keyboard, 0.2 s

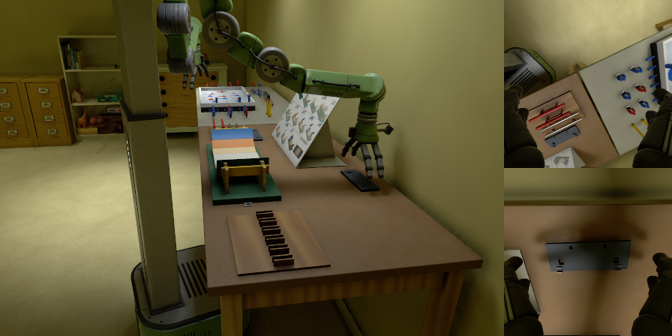R 356 428 1074, -1 100 0, 17 0 -99, 126, tips 19 -96 131, 18 96 133, -18 96 133, -18 -97 133. L -268 261 1750, 1 98 17, 28 -17 94, 126, tips 19 96 131, 18 -96 132, -18 -96 133, -18 96 133. Base. Camera 1259, 0 37 93, 100 0 0

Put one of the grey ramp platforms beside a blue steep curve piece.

R> f6 q1
